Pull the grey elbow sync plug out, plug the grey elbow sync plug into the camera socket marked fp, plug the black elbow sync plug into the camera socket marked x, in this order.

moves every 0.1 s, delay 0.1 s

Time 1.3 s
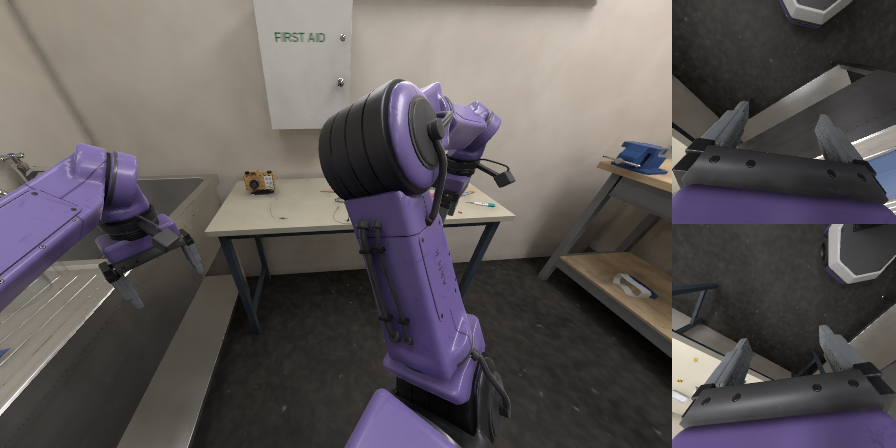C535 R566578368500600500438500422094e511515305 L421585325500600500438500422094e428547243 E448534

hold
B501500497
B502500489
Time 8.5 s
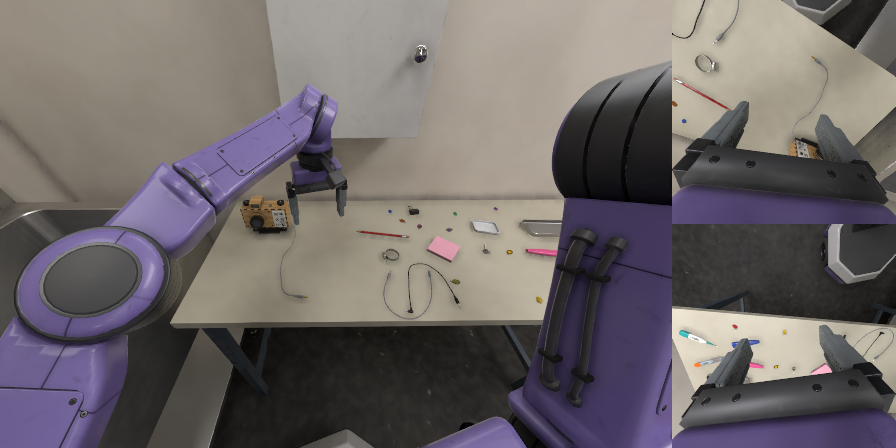C541 R633575305500600500404500472094e552514286 L490583354500600500404500472094e448546284 E484541

R500469500e500473498 L500469500e503473499
R500469500e500473498 L500469500e503473499
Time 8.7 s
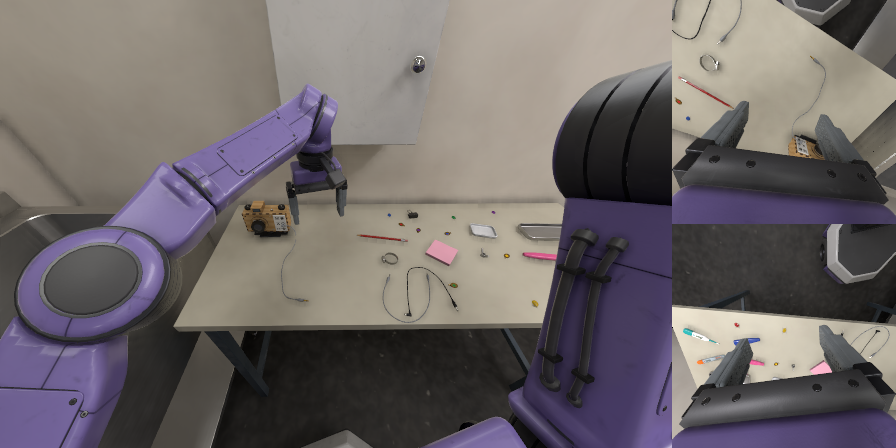C541 R633575305500600500404500472094e552514286 L490582354500600500404500472094e449546284 E484541

R500472500e500474499 L500472500e502474500
R500474500e500475500 L500474500e500475500
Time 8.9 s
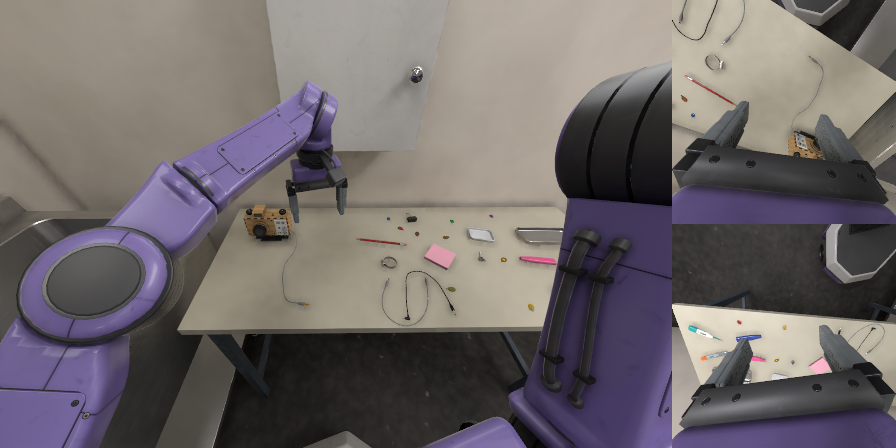C541 R633574305500600500404500472094e552514286 L491581354500600500404500472094e449546283 E484541

R500474500e500475500 L499474500e500475500
R500474500e500475500 L499474500e500474500
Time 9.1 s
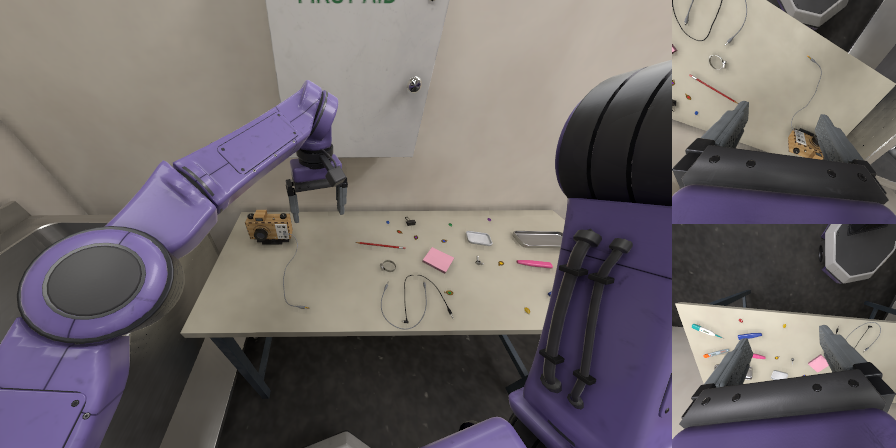C541 R633574305500600500404500472094e552513285 L491581354500600500404500472094e449546283 E484541

R500474500e500475500 L499474500e500474500
R500474500e500475500 L500475500e500474500
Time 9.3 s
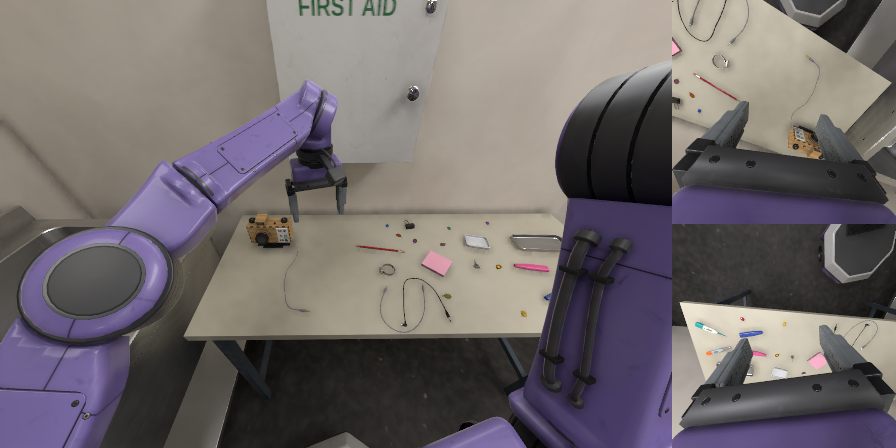C541 R633574305500600500404500472094e552513285 L490581354500600500404500472094e450546283 E484541

R500475500e500475500 L500475500e500475500
R499476499e500475500 L500476500e499475500
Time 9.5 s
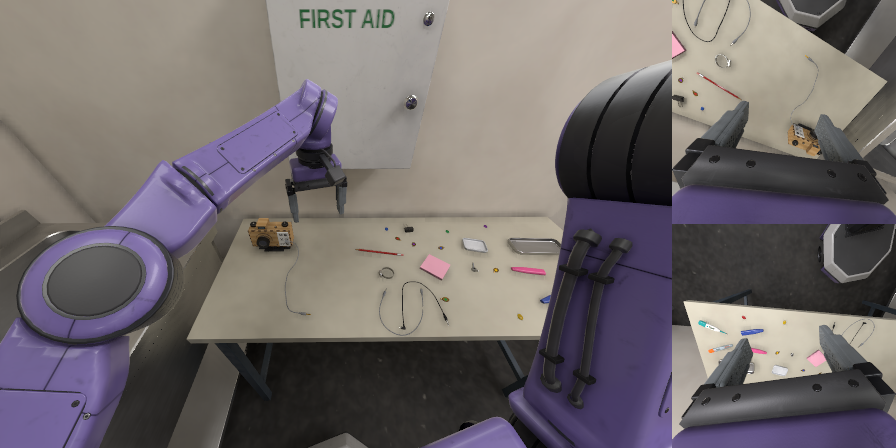C541 R633574305500600500404500472094e552512286 L490581354500600500404500472094e450545283 E484541

R499476499e500475500 L500476500e499475500
R500476500e500475500 L500476500e499475500
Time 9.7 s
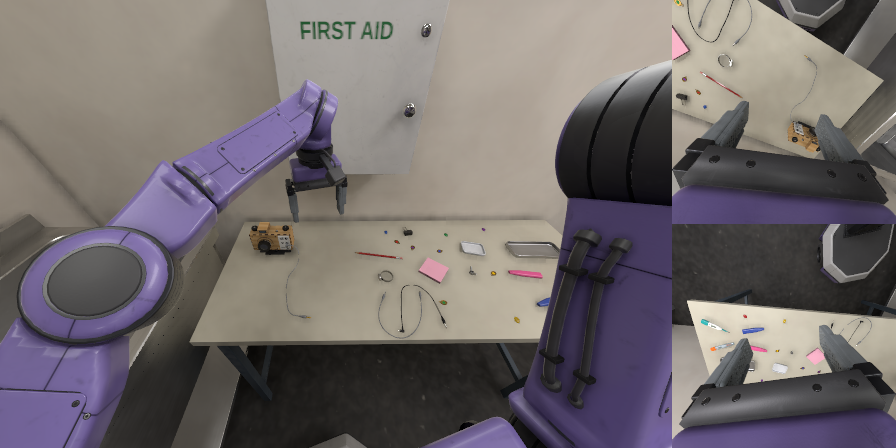C541 R633574305500600500404500472094e552514285 L490581354500600500404500472094e450546283 E484541

R500474500e500475500 L500474499e500475500
R500476500e500476501 L500476499e499475500
